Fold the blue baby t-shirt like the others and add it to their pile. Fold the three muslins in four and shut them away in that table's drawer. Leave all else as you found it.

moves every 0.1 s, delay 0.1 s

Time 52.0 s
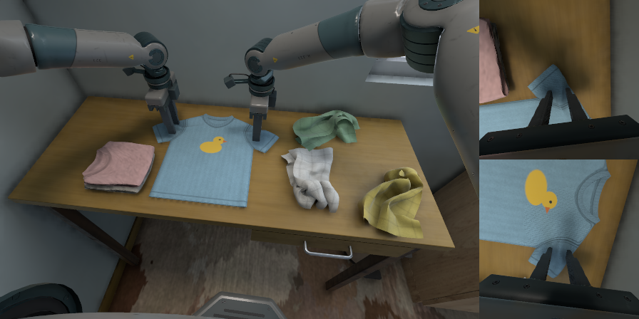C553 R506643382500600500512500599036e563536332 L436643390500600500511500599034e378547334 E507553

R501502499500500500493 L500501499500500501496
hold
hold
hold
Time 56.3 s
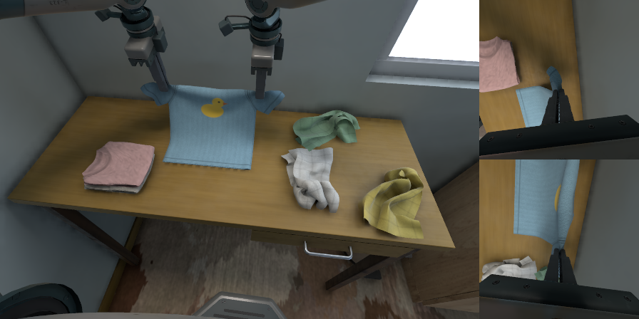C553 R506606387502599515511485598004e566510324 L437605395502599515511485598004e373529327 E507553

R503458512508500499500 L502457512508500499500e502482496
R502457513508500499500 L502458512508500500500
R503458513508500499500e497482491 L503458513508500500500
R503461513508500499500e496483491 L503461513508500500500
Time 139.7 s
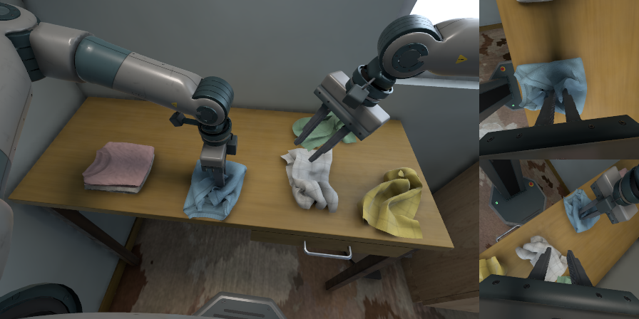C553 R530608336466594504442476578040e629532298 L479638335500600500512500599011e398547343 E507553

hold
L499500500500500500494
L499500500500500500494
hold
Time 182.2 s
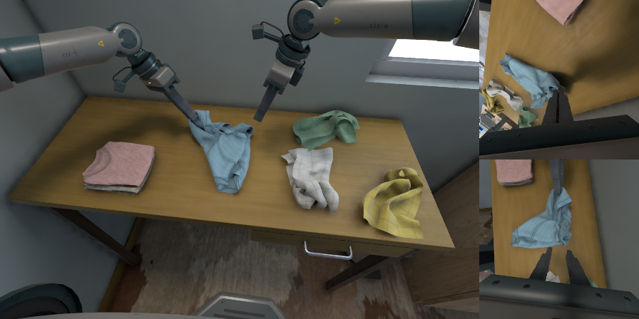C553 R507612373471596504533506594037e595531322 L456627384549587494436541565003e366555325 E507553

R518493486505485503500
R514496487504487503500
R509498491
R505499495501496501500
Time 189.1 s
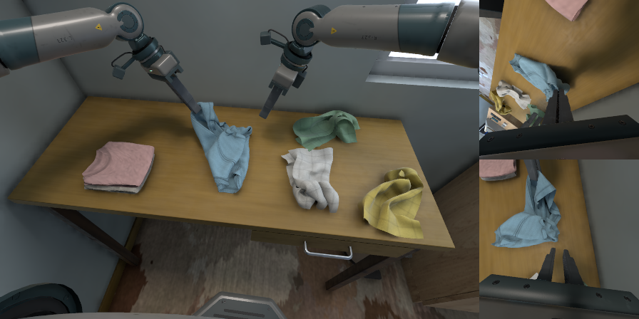C553 R511621383469595505537508593030e593540325 L461615381547588494440536571003e367551326 E507553

R523485486504492508509 L516450488505509503500e511472506
R522486485504492508500 L513450488505509503500e509474504
R521486485504492509510 L511449488504509502500e510475504
R519487485504492509500 L508449489504509501500e508476502
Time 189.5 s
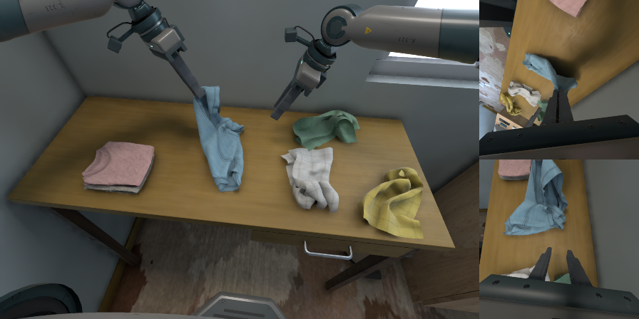C553 R519616379460591506528506596049e606541318 L466599378543590495447530579003e370541327 E507553

R518487484504493509503 L506449490504509500500
R516487484503494509500 L504449490504509498500
R515487484503495510500 L503448490504509497500
R513488483503496511500 L503448490504509497500
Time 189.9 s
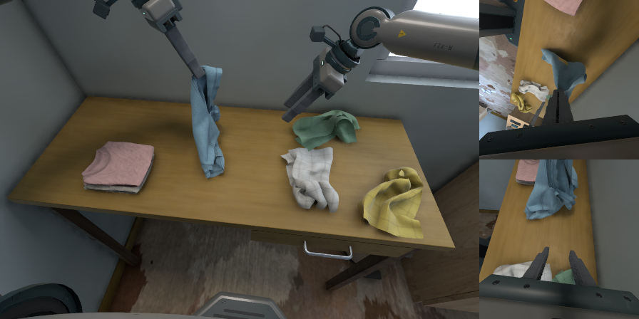C553 R525612374450586506519504598052e618543310 L468581375543590495456526586003e371532327 E507553

R513488482503497511504 L503448491504509497500
R512489481503498511500 L503448491504509497500
R511488480503498512500 L502448491504509497500e505481498
R510489480503498512500 L501448491504509497500e506479498
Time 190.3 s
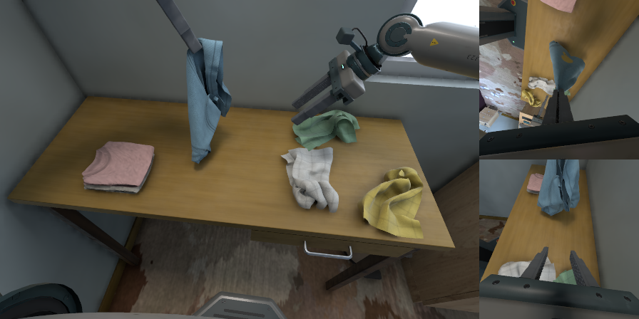C553 R529608368439579508516502599056e627548302 L468564372546589495466523591003e371527326 E507553

R509489480503498512503 L501448491504509497500
R507490481503498510500 L501451493504508497500
R505491482503498509500 L500456493504507498500
R503493485502498508500 L500464495503506498500
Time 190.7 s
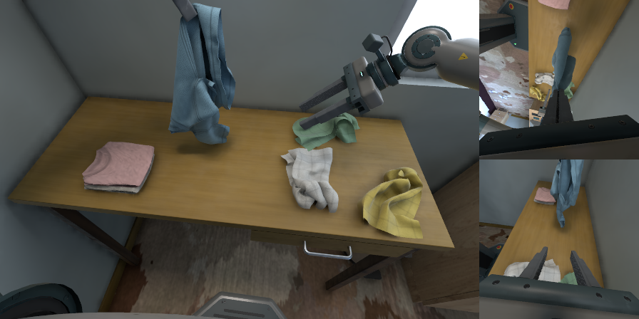C553 R532605362429570509513500599059e636553293 L469547370549587494476520595003e373520325 E507553

R502495488501498506500 L499472496502505499500
R501497492 L499483497501503499500
R500498496 L500491498
R499498498500500501500
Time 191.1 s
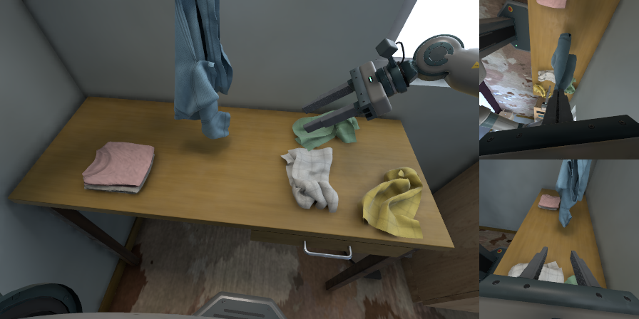C553 R533604359424565509511500599059e639556288 L469538369549587494481518597003e375516325 E507553

hold
hold
hold
hold
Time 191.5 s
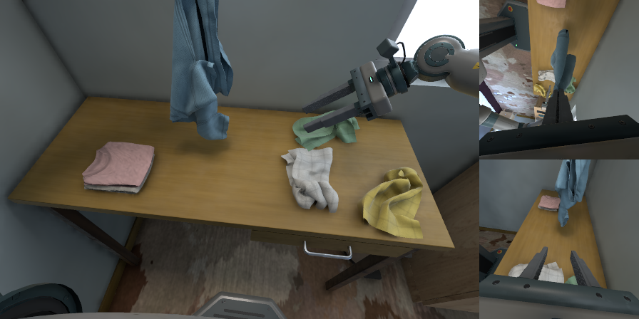C553 R533603358424564509512500599059e639556288 L469538369550587494481518597003e375516325 E507553

hold
R499500499 L499500498
hold
hold
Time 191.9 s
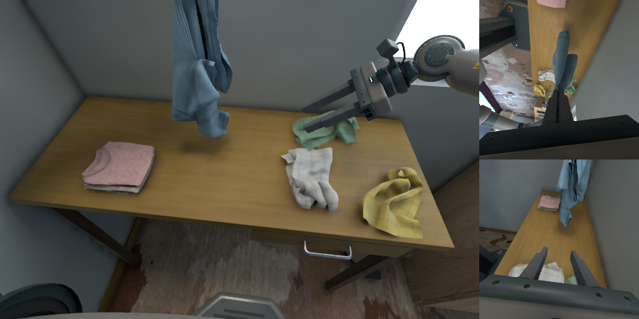C553 R533604358424564509512500599059e639556288 L469538369550587494481518597003e375516325 E507553

L499499499
hold
hold
hold
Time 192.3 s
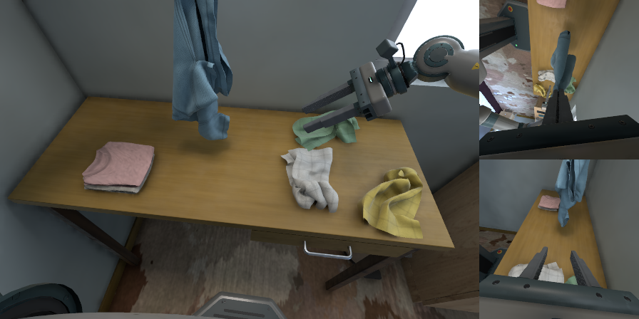C553 R533604358424564509512500599059e639556288 L469538369550587494481518597003e375516325 E507553

hold
hold
hold
hold
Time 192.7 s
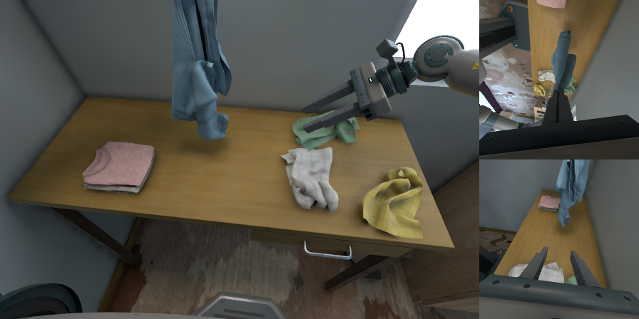C553 R533604358424564509512500599059e639556288 L469538369550587494481518597003e375516325 E507553

hold
hold
hold
hold
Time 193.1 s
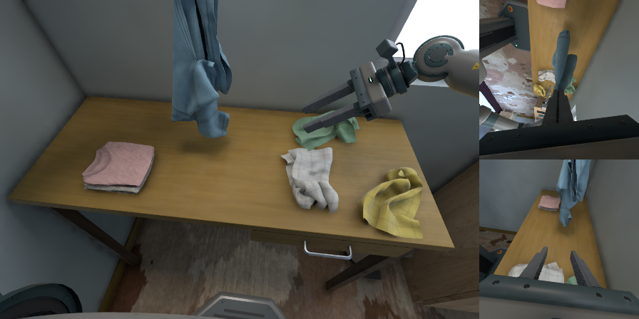C553 R533604358424564509512500599059e639556288 L469538369550587494481518597003e375516325 E507553

hold
hold
hold
hold
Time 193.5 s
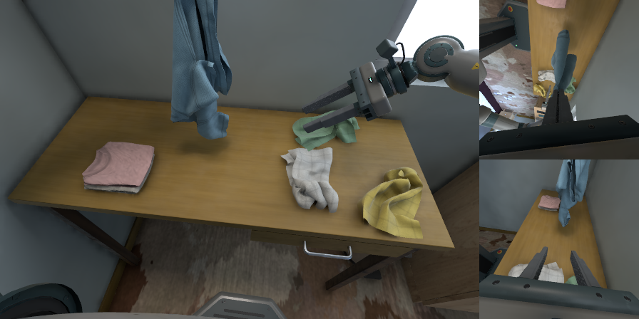C553 R533604358424564509512500599059e639556288 L469538369550587494481518597003e375516325 E507553

hold
hold
hold
hold
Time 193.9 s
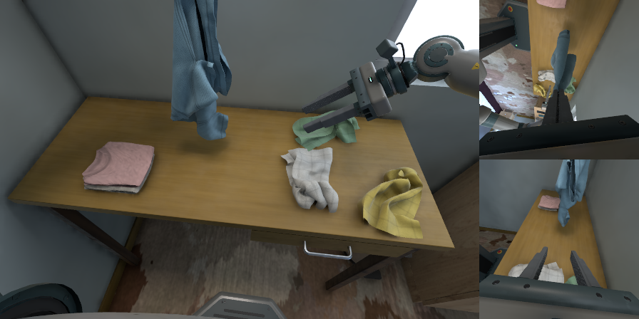C553 R533604358424564509512500599059e639556288 L469538369550587494481518597003e375516325 E507553

hold
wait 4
R492493502501500503500
R483487506501500507495e494503508
R472481510501500511500
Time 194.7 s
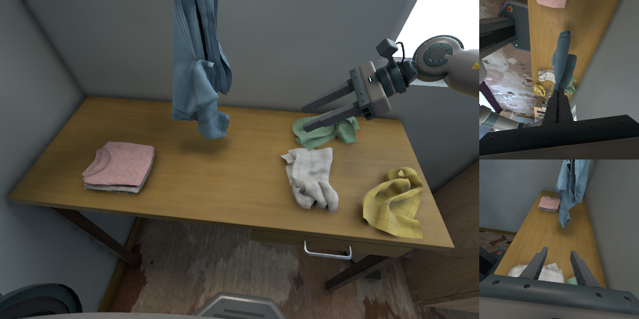C553 R531603359423563509512500599059e639557288 L469538369550587494481518597003e375516325 E507553

R464478513502500513497
R459477514502500515500
R456477513502500516497
R455480512502500516500
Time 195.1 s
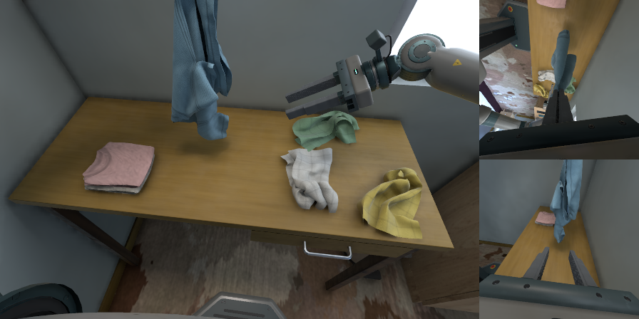C553 R519596363414550510511500599048e635560293 L469539369550587494481518597003e375516325 E507553

R454482511502500515500
R453485510502500514500
R453486509502501513500e474521522
R458490508502501510500
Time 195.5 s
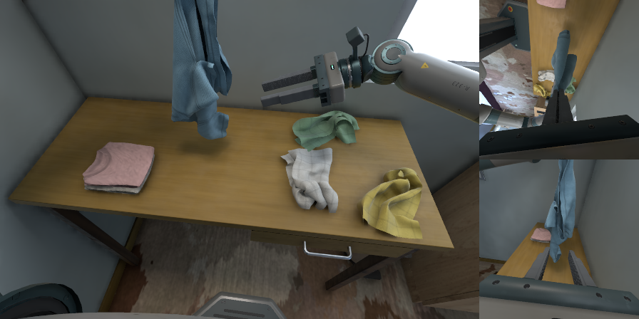C553 R503591368407535510511500599048e628568300 L469538369550587494481518597003e375516325 E507553

R466492505501501508497
R479495503501500505497
hold
hold
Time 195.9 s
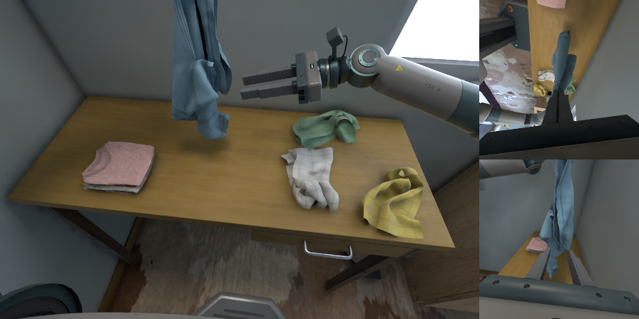C553 R493588370404527511511500599045e621572305 L469538369550587494481518597003e375516324 E507553

hold
hold
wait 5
R494500499
R488502499
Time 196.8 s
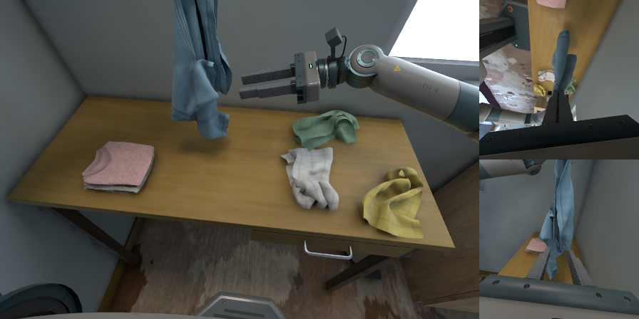C553 R492587370404526511511500599045e620573305 L469538369550587494481518597003e375516325 E507553

R482504500
R480505500500500500497
R478506501
R478506500
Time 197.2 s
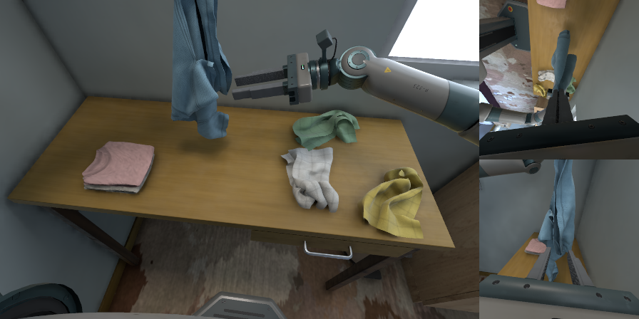C553 R487589370404526511511500599042e617573308 L469538369550587494481518597003e375516325 E507553

R480505500
R483504500
R489502500
hold
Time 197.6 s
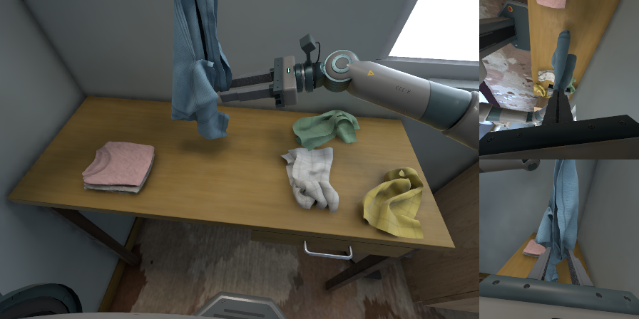C553 R480591371404526511511500599042e613574311 L469538369550587494481518597003e375516325 E507553

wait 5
R501499499
hold
hold
R501499499500500500485
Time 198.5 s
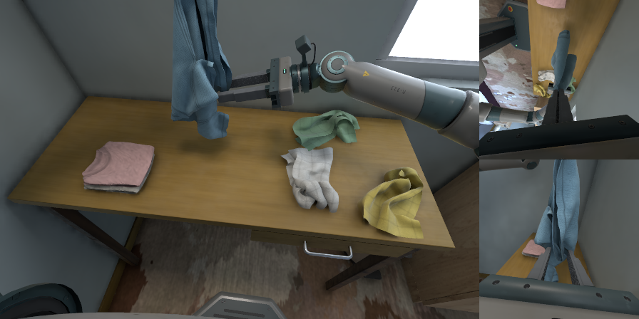C553 R479591371404526511511500599042e612574312 L469538369550587494481518597003e375516325 E507553

hold
hold
hold
R500499498500500500485
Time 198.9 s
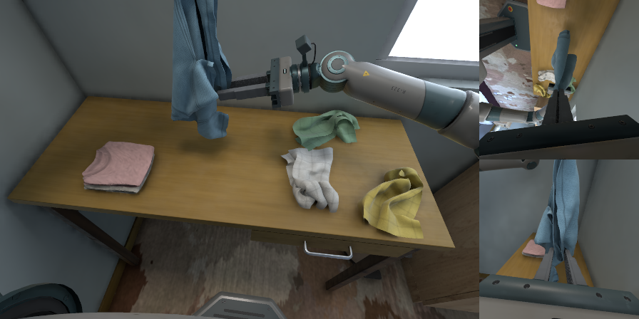C553 R479591371404526511511500599027e612574312 L469538369550587494481518597003e375516325 E507553

hold
hold
hold
R501498499500500500494
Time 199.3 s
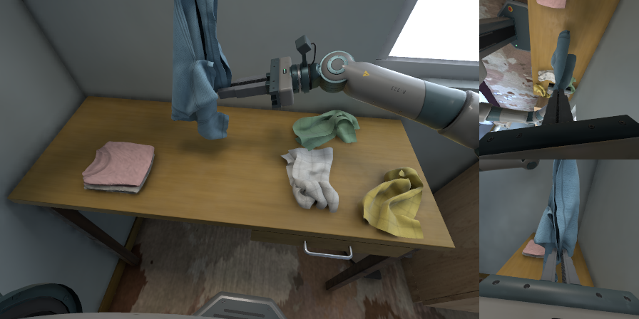C553 R479591371404526511511500599012e612574312 L469538369550587494481518597003e375516325 E507553

R501498499500500500494
hold
R500499499
hold
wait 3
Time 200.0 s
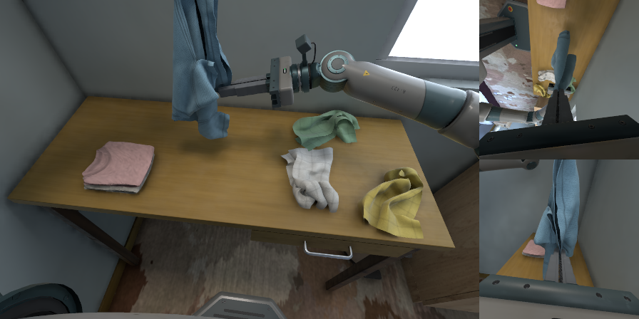C553 R479591371404526511511500599003e612574312 L469538369550587494481518597003e375516325 E507553

hold
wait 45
R506496497500500498500 L499499498501501499500
R513493495500500495500 L498499498502502499500
R521488493499500492500 L497499499502503497500
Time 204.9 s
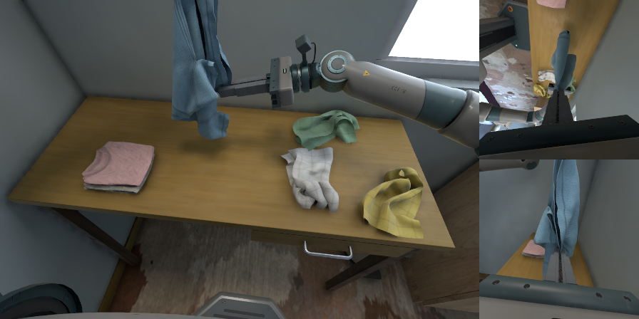C553 R479591371404526511511500599003e612574312 L468538369550586494481518597003e375516324 E507553

R526484491499500490500 L496500499502503497500
R531480491499500487500 L494501499502504496500
R533478491499500486500e517446492 L492501499503504495500
R532475491498500485500e513445492 L491502500503505495500
